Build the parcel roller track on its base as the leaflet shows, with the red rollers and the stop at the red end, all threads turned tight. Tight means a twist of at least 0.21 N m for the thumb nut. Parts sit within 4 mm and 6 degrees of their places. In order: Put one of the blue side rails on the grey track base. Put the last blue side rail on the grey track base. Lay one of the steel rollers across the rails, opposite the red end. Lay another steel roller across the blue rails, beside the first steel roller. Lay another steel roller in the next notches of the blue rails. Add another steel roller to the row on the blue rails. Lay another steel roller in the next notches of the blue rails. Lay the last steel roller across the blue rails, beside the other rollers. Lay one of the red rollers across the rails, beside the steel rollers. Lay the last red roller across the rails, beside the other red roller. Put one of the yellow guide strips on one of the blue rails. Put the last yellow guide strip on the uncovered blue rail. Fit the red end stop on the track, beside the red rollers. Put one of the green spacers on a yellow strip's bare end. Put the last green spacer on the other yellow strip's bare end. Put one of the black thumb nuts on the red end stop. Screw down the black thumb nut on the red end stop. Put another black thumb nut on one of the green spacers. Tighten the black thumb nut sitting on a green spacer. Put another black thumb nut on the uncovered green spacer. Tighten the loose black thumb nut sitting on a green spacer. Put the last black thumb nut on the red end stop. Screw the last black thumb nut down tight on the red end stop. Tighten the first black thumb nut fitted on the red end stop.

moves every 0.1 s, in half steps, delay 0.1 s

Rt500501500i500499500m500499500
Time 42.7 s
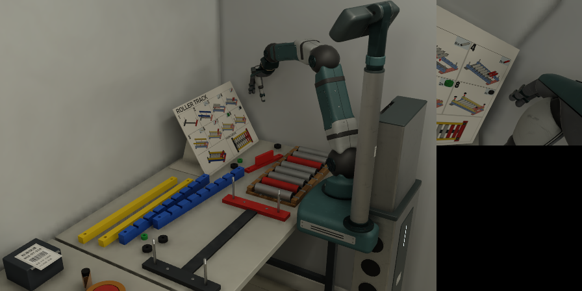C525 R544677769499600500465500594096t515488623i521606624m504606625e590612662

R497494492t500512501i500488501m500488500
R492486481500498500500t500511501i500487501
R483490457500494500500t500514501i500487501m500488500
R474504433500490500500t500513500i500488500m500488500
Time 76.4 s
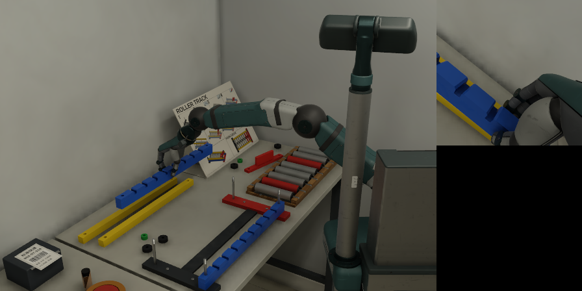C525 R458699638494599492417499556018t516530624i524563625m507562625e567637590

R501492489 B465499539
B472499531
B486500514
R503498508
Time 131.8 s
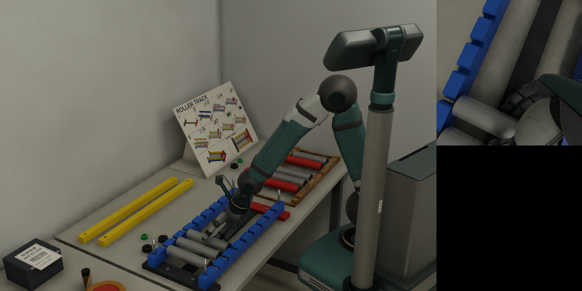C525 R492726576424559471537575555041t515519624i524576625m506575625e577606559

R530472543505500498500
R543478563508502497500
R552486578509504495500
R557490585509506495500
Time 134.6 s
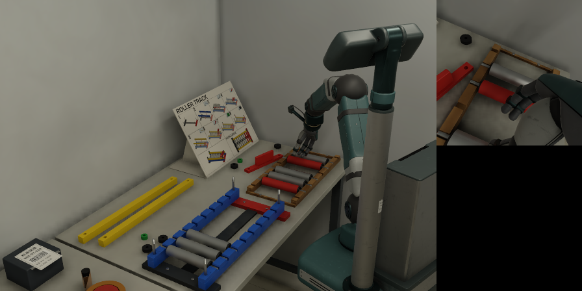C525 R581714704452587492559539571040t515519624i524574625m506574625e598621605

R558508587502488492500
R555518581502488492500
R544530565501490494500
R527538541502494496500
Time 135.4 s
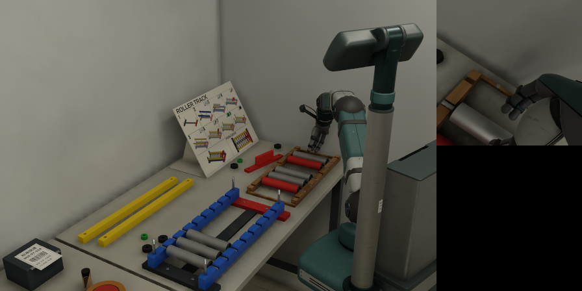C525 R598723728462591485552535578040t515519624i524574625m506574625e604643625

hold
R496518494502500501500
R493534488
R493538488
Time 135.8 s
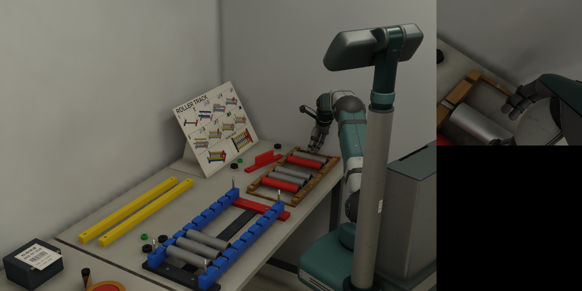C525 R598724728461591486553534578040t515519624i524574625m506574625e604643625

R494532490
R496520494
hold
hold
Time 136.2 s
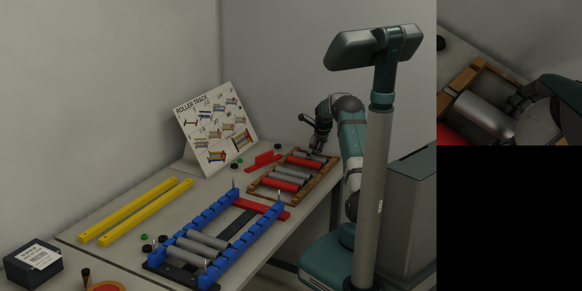C525 R596731726461591486552534578040t515519624i524574625m506574625e603643625

hold
Rt500505500i500495500m500496500
hold
Ri500495500m500496500
Rt500504500i500495500m500496500
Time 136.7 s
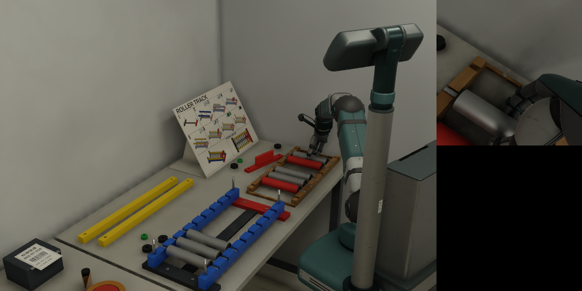C525 R596731726461591486552534578033t516523624i524570625m506571625e603643625

Rt500504500i500500499m500496500
Rt499504500i500501500m500495500
Rt500504499i500496499m500498499
Rt501515496i499490498m500493497
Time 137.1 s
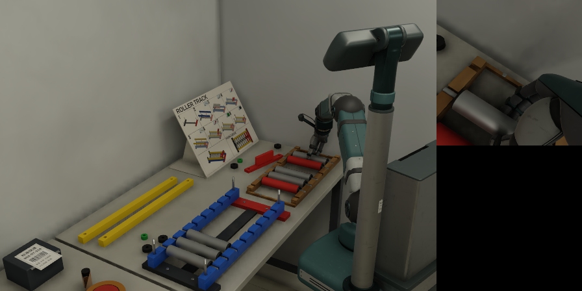C525 R596731726461591486552534578029t515525625i524570625m506569626e603643625

Rt502526491i498485496m499487495
Rt503530489i498484496m499485494
R500488500
R500466500i498484495
R490448484501502503500
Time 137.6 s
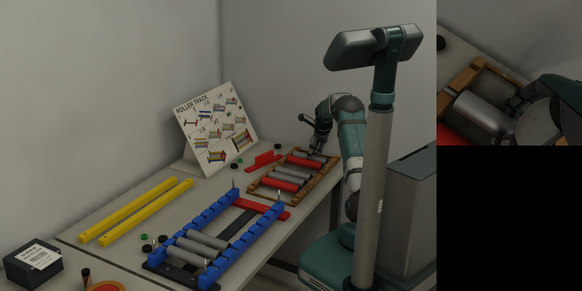C525 R596730726461591486552534578025t515527624i524568625m506568625e603643625

R473440459498506504500
R457446436497508505500
R448460422497510507500
R443472415497510507500
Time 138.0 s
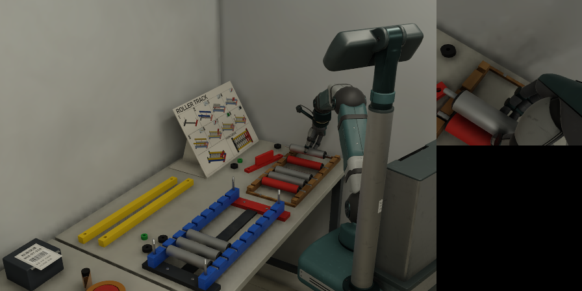C525 R591719718458590488554536576025t515527624i524567625m506567625e601632617

R440478412495508506500
R440480412495508506500
R439484414495508506500
R439484414495506506500
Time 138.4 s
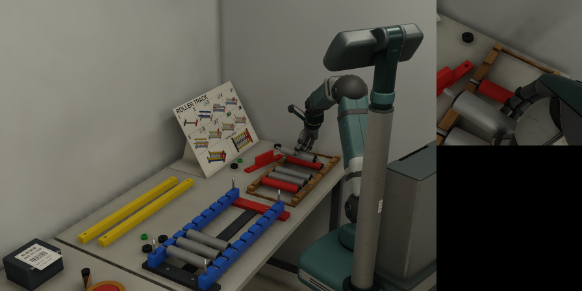C525 R578714699453587489557541571025t515527624i524567625m506567625e597619603

R439484414495506506500
R437484413495506506500
R437484413493504506500
R438484411493502506500
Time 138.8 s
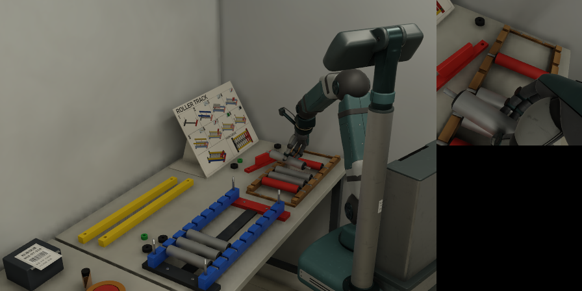C525 R565710680447584489559546567025t515527624i524567625m506567625e594611589

R438484411493502506500
R435484412493500506500
R435486414494498504500
R435484412494498504500
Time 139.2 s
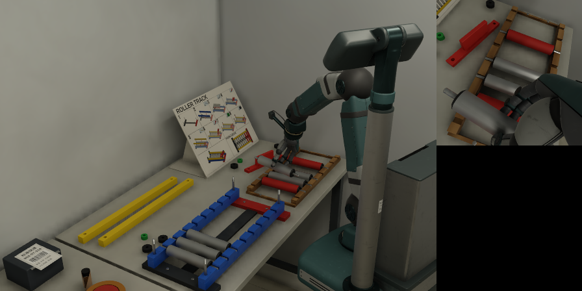C525 R552707661444582486558551564025t515527624i524567625m506567625e593606576

R435484412494498504500
R435484412494496504500
R435484412494494504500
R434484411494494504500
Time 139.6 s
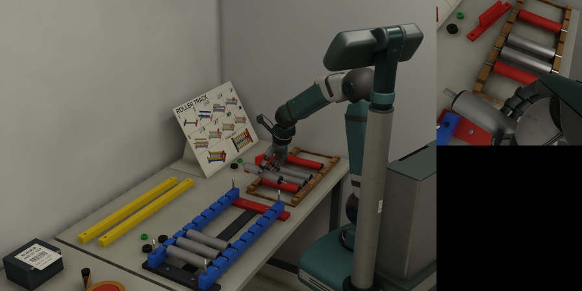C525 R538704642442579482555555563025t515527624i524567625m506567625e594603565

R434484411494494504500
R434484411493492501500
R434482411493492501500
R434484411493492501500
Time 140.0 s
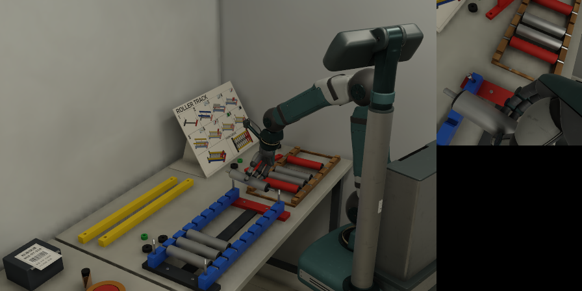C525 R525701623441577475551559563025t515527624i524567625m506567625e597602558

R434486411495490502500
R435492412495490502500
R438502415494492499500
R442518422494492499500
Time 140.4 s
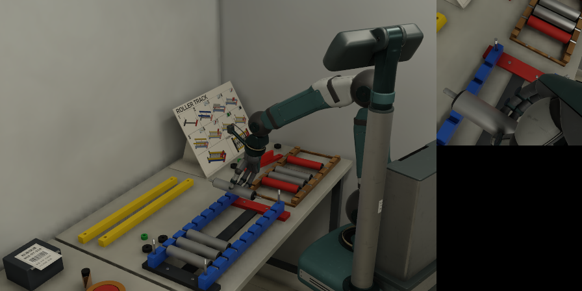C525 R512698605442575468546562563025t515527624i524567625m506567625e597602556

R448536431496492500500
R459550445
R472560460497498501500
R483562474498498499500
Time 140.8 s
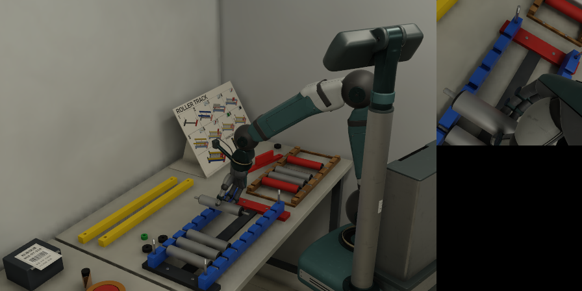C525 R501705591444574463543564563025t515527624i524567625m506567625e590603558

R491558487
R496540494
R498516499
R500502500
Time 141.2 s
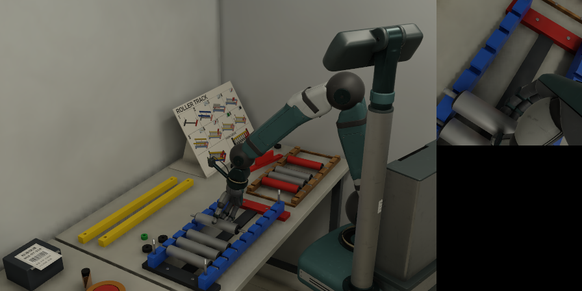C525 R499718587445574462543565563025t515527624i524567625m506567625e582605560

hold
hold
R500502500502500505500
R500504500503502508500
R500506500
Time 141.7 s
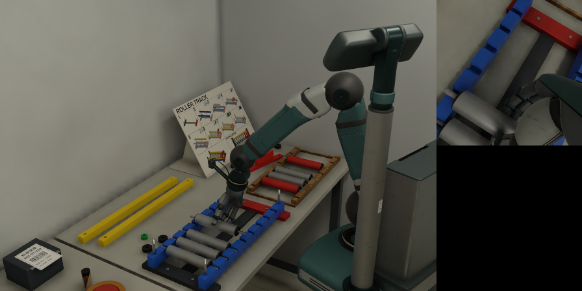C525 R499718587443573462542565563025t515527624i524567625m506567625e582605560

R500510500
R502510501
R504510500
R503512499
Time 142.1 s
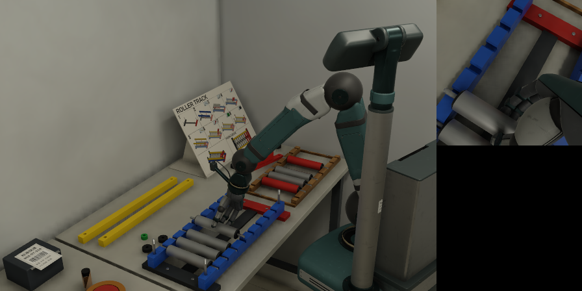C525 R499720587442572463541565563025t515527624i524567625m506567625e581605561

R500514500
R500516500
R502516501
R500512500
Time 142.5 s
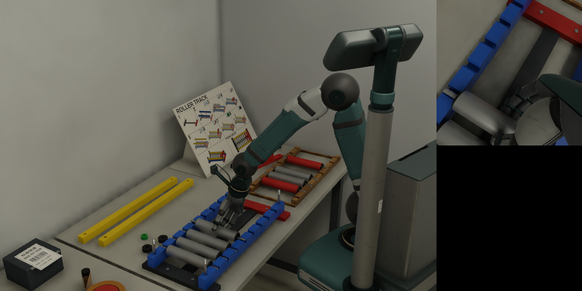C525 R499724587442572463541565563025t515527624i524567625m506567625e579606562

R500508500
hold
hold
hold
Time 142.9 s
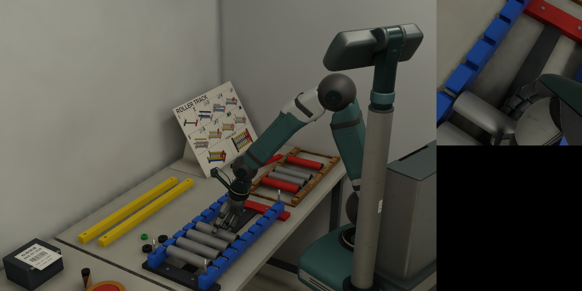C525 R499726587442572463541565563026t516527624i524568625m506568625e577606562

Rt501515496i499492498m500493498
Rt501500500i500499500m500499500
Rt500498500i500502500m500502500
R500500500t500496500i500504500m500504500
Rt500493500i500507500m500507500
Rt500493500m500507500
Rt500496500i500502500m500503500
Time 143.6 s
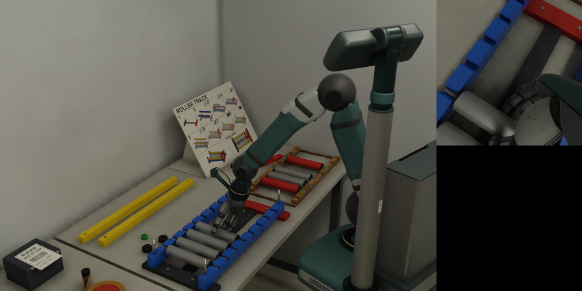C525 R499726587442572463541565563037t516521624i524574625m506573625e577606562

hold
R506492507
R513476519502500501500m500499500
R526468539504500500500
